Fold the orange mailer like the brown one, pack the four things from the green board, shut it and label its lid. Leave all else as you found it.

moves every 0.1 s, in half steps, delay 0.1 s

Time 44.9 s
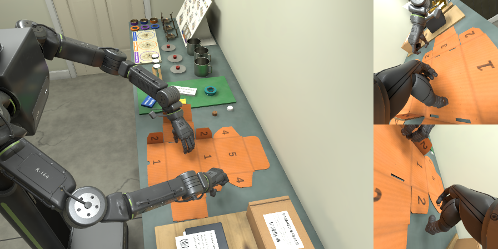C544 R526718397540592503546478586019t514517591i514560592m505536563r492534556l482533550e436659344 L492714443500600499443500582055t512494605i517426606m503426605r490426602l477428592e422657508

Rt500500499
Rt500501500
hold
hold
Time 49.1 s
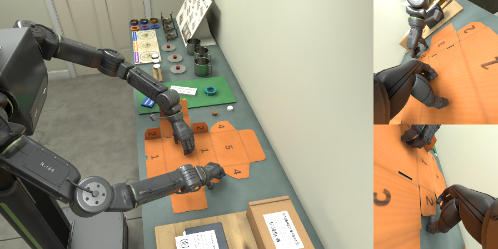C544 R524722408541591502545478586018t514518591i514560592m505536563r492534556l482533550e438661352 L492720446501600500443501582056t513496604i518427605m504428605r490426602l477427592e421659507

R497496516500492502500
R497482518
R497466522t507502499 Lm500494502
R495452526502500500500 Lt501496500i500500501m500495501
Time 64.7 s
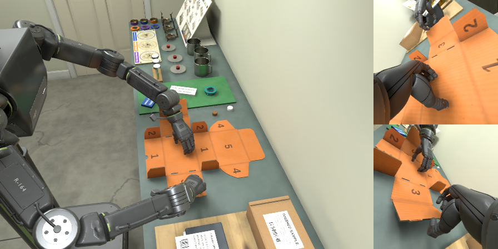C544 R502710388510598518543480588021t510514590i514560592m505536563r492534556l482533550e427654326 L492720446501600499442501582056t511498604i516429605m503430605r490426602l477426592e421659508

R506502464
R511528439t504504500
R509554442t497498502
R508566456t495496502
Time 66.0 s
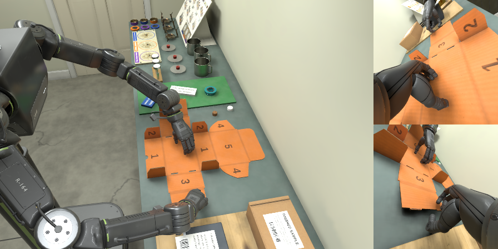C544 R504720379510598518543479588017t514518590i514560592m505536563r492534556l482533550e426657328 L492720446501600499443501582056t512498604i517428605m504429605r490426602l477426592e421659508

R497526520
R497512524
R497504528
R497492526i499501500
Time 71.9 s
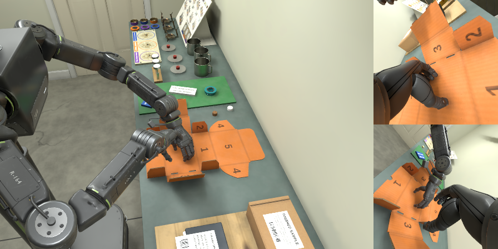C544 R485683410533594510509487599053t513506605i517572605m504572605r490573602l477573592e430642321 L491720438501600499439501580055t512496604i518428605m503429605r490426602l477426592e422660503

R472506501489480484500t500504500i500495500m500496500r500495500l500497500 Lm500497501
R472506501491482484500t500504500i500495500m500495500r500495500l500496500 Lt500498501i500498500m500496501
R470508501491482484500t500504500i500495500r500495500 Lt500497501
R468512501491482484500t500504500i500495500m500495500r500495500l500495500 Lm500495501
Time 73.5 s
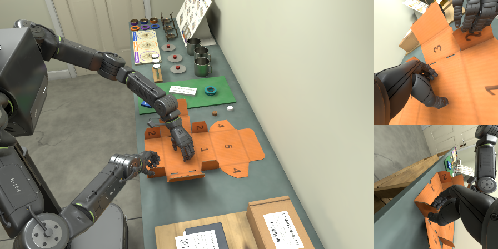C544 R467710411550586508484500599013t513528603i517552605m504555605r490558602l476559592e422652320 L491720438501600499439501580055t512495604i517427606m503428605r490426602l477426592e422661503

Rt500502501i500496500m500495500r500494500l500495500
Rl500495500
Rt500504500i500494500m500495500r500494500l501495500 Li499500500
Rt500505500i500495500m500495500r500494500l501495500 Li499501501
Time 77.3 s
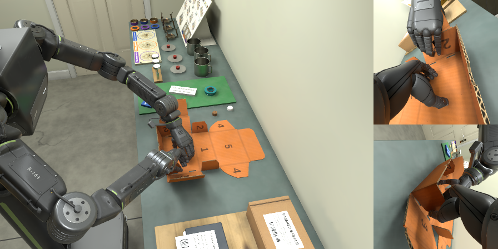C544 R492713416550586508484500599001t513531604i517544606m502545605r490539601l476541592e434653333 L491720438501600500439501580056t513496604i518427605m504427605r490426602l477426592e423660503

R516464501t500494500i500511500m500507500r500510501l500507500 Lm500493502
R534436504498500502500t499499500i500506500m501502500r499507501 Lt503497501
R566426507496500510500t499493501i500509500m501506501r499512501l500512500 L496532504t503496501
R597436512495500520500t499498500i500503499m501502500r500506501l500506500 L496534504
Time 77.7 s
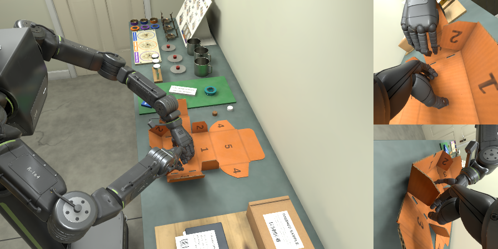C544 R493709416550586508484500599010t513528604i517549606m502550605r490547601l476547592e435651333 L491720438501600500439501580056t513496604i518427605m504427605r490426602l477426592e423660503

R625458514495500530500t500493500i500507499m500507500r500509500l500507500
R631478518496500536500t500496500m500505500r500506500l501507500 Lt502496500m499493502
R599490515497500528500l501506500 Lt502495500
R557496511499500518500 L494536504
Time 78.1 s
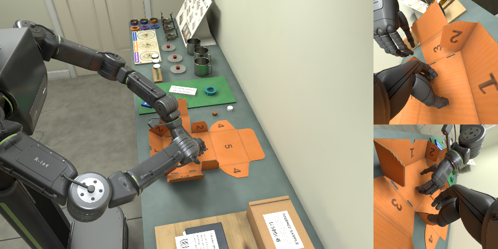C544 R509701417538592505484501599021t513522604i517556605m503556605r490556602l476557592e444647346 L491720438501600500439501580056t513496605i518427605m504427605r490426602l477426592e423660503

Lm499492502
hold
R504502500500500500500 Lt502494501
Lm499492502
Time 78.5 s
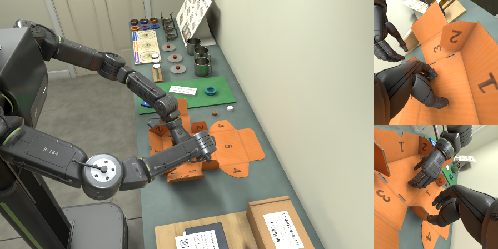C544 R516701419530595505484500599023t513521605i517557605m503557605r490558602l477560592e448645356 L491720438501600499440501580056t513496604i518427605m504427605r490426602l477426592e423660503

R504504500
Lm498492502
R504508500t500501500i500499500m500499500r500498500l500498500 Lt502494501
R504526502t500505499
R506548502t500503500m500498500
R506560502t500504499i500499500r500498500l500498500
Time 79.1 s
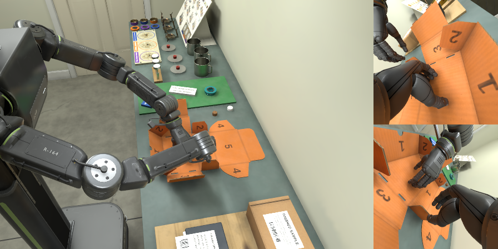C544 R516702419531595505484500599021t513522604i517557605m503557605r490557602l477559592e448646356 L491720438501600500440501580056t512495604i517427605m503427605r490426602l477426592e423660503

R504560502t501511497i500495499m501497499r500499500 Lt502493501
R504544502t500499500i501500500m501500500
Rt501506498i500497499m500498499e501502512 Lt503493501
Rt499494502i500501501m500500501
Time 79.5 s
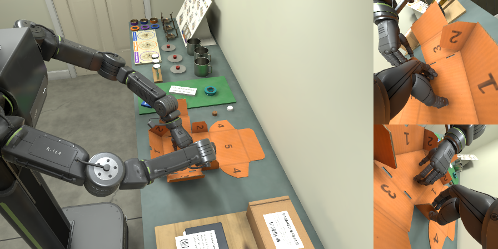C544 R516710419531595505484500599011t513530603i517554604m504554605r490555602l477557592e447649361 L491720438501600500440500580056t512495605i517427605m503427605r490426602l477426592e423660503

Rt500498502i500500501m500498501r500498500l500497500
Rt499499502i500498501m500496501r500496500l500495500
Rt500503500i500495500m500495500r500496500l500494500 Lt503493500
Rt500506500i500494500m500494500r500495500l500494500
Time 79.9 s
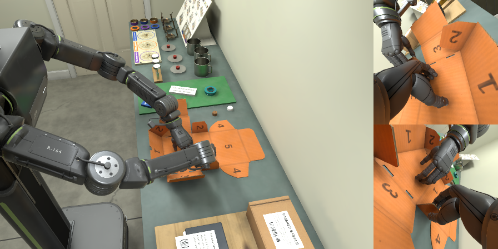C544 R516711419531595505484500599014t513526605i517554606m504553606r490554602l477554592e448649361 L491720438501600500440500580056t512495605i517427605m503427605r490426602l477426592e423660502

Rt500505500i500494500m500494500r500495500l500494500
Rt500505500i500494500m500494500r500495500l500494500
Rt500505500i500494500m500494500r500495500l500495500 Li500501500
Rt500505498i500496499m500498499r500494500l500495500
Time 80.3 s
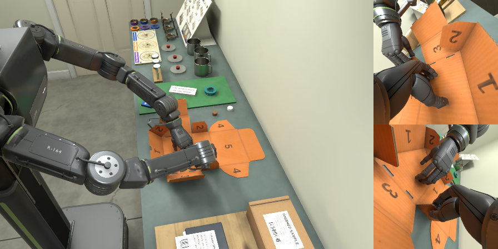C544 R516711419531595505484500599002t513532605i517547606m503546606r490548602l476547592e448649361 L491720438501600500440501580056t512495604i517426605m503427605r490426602l477426592e423660503

Rt502517493i499492496m500496497r500494500 Lt503492500
Rt504528485i499488493m500493495
R502502500t504530483i499486492m501492495r501495498
R492498502500500498500i499485493m501491496r501494497l501499500
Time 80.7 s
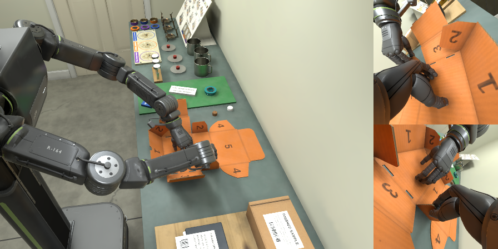C544 R516711419531595505484500599000t513534604i517544605m503544605r489543603l476542592e448649361 L491720438501600500440501580056t512495604i517427605m503427605r490426602l477426592e423660503

R480494503t504529484r501493497 Lt503492501m499493503
R470492501502498496500r501494497
R462494498502494496500
R460498494502492496500
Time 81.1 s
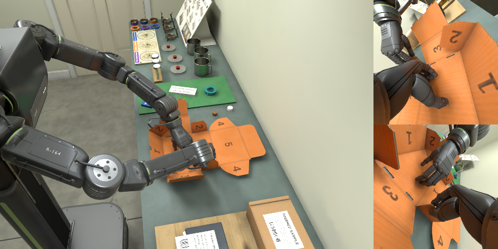C544 R515710420533594505483500599000t513533604i521543605m504543605r489542602l477541592e447649358 L491720438501600499440501580056t513495604i518427605m504427605r490426602l477426592e422660503

R458502492502492496500i496487494m500493496r501496498l500499499
R456506492502490496500 Lt502490500m498491502
R458510492502490496500
R460514492502490496500t509531483i503488494l502498499
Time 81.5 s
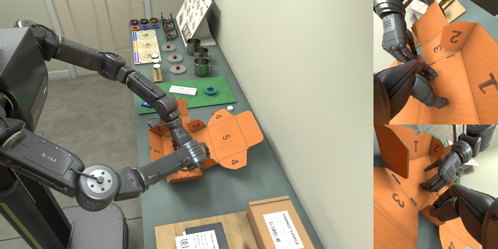C544 R509710419536593508479500598000t509533604i514543605m502543605r489543602l476541592e444650350 L491720438501600499440501580056t513496604i518427605m504427605r490426602l477426592e422660503

R462518494502490498500 Lt502490501
R466522494502490498500 Lm498492502
R470526493500490498500t509531483i495486493m502494497r501497499l499500500
R472530493500490498500 Lm498492502
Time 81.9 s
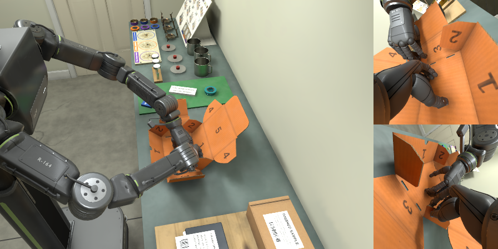C544 R504711418539591511474500597000t510533604i523543605m502542604r489542601l478541591e442652346 L491720438501600499440501580055t513495605i517427605m504426605r490426602l477426592e423660503

R474532495500490498500
R478534495502492498500t511530483l500499500 Lt503490500
R482534495502494498500
R488530495502498498500
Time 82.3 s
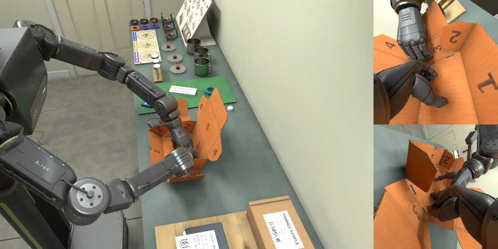C544 R500714417541590513469500595000t509534604i516545605m504544605r490542602l477541592e439654343 L491720438501600500440501580055t512494605i517427605m503426605r490426602l477426592e423660503

R492522496
Lm498493502
L498536502t503491500
Rt510529484
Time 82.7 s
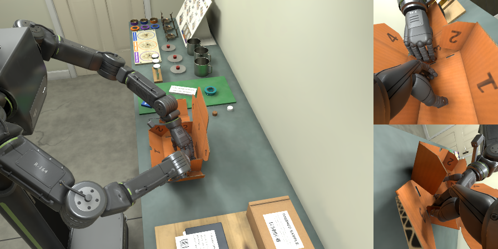C544 R499716417543589514468500595000t511535604i516545605m504544605r490542602l477541592e438655342 L491720438501600500440501580055t512494605i517427605m503426605r490426602l477426592e423660503

hold
Rt511528485 L498528502t502493500i500502500m499499501r500503500l500501500
Rt510527486i500485493m499494497 L496494502t501493500i500503500m500501500
R500510498t510525487i500486493 L494454502t501484499i500508500m500504500r500504500l500503500e503480526
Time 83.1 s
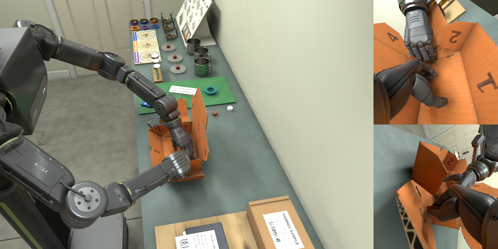C544 R499716417543589514468500595000t511535604i516545605m504544605r490542602l477541592e438655342 L491720438501600500440501580055t512494604i517428605m503426605r490427602l477427592e422660503

Rm500495498 L492412500t502475496i500512499m501508499r500503500l499501499e508464538
Rt507524488i496485493 L490376500t502477495i500513498m501510499r500504500l499501499
Rt506523489 L478378511502506494500t499507501i500499500m500504500l499500499
L477404517504508492500l499499498
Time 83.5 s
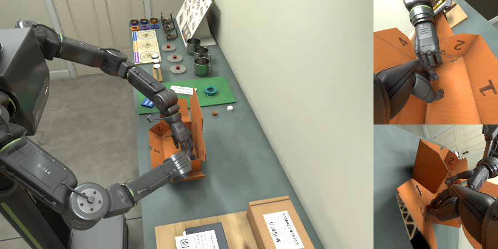C544 R499717417542589514468500595000t515535604i521545605m503544605r490542602l477541592e438655342 L491710438500600500439501580023t514472602i517439604m504433604r490431602l477433594e423657507

Rl500498499 L483442515r500501500
L490472508502504496500
Rt505522490l501499499
hold
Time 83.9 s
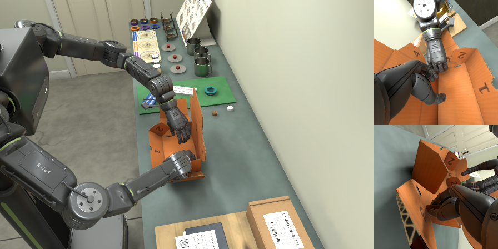C544 R499717417542589514468500595000t515535604i520545606m504544605r490542602l477541591e438655342 L488698440504600501442502581040t512486604i518434605m503434605r490433602l477432592e423652513

hold
R498498500500500500500 L498498500
hold
hold
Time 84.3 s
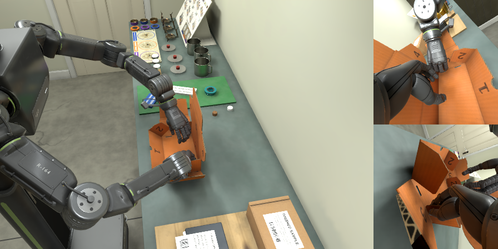C544 R499717417542589514468500595000t514535604i520545606m504544605r490542602l477541591e438655342 L488698440504600501442502582040t512487605i518434605m503434605r490433602l476432592e423652513

hold
hold
R496506498i496484492r501496498l502499500 L494496502502502498500
R494508498498500502500 L490490506504504496500t501499500i500502500m500502500r500502500l500502500
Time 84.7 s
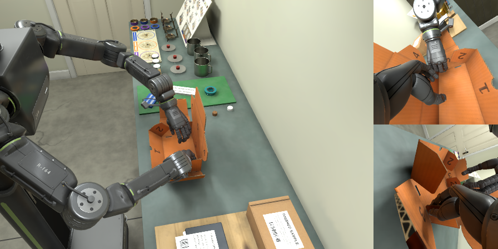C544 R499716417543589514468500595000t514535604i520545606m504544605r490542602l477541591e438655342 L488698440504600501442502582040t512487605i518434605m503434605r490433602l476432592e423652513

L479488523507512488500
L468488540509520480500t500497500i500502500m500502500r500503500l500503500
R496506498 L458492552513526473500t500496500m501500500
L453492558513530469500t500489499i500504500m500502500r500504500l500503500
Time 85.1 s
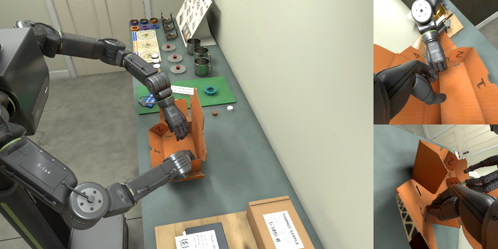C544 R499717417542590514468500595000t514535604i519545605m504544605r490542602l478541592e438655342 L486696443509599504446502584037t513486604i517436605m503436605r490435602l476434592e421651517

L451494558515532467500t500499500i500501500m500501500r500503500
L451494558515532467500t500494499i500504500m500503500r500504500l501503500
L451494558515532469500t500502500i500502500
L451494558515532469500t500499500i500501500m500500501r500503500l500503500
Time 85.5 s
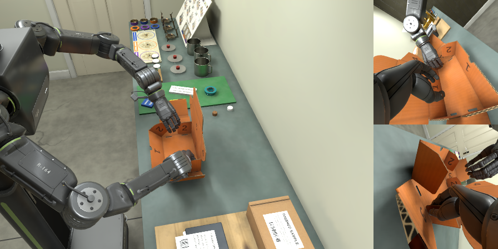C544 R499717417542590514468500595000t514535604i519545605m504544605r490542602l478541592e438655342 L480695452527596508461503592030t513480604i517438605m504437605r490439602l477437592e413649527

L451494560515532469500t501492498i500504499m500502499
Rt504522490l500499499 L453494558513530469500t500499500i500502500m500504500l500502500
L464496542509522478500t500494499i500504499m500503499
Lt499504502i500500501m500501501
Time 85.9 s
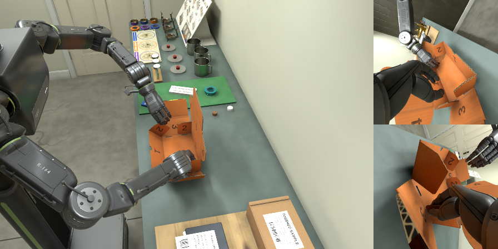C544 R499717417542590514468500595000t514535604i519545605m504544605r490542602l478541592e438655342 L473694461545589509478501598021t513475603i517442605m504440605r490442602l477440592e403646537

Lt500499500i500501500m499500500
Lt501491497i500505499m500503499
Lt500502500i500499500m500502500
Li500498501
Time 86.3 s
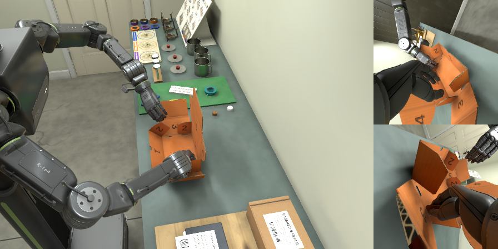C544 R499717417542590514468500595000t514535604i519545605m504544605r490542602l478541591e438655342 L470694464550586508484500599018t513474603i517444605m503442605r490442602l477440592e399645540

Rl501500500
Lt500504501
L500500498
hold
hold
